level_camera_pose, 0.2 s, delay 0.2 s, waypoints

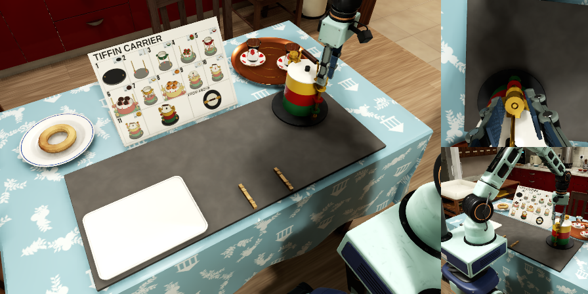R 294 624 802, 0 100 0, -66 0 -75, 33. Base. Camera 829, -2 76 65, 100 2 0
R573656450500600500434500425033 B500500500

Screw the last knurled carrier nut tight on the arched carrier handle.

R574656451500600501501501400033
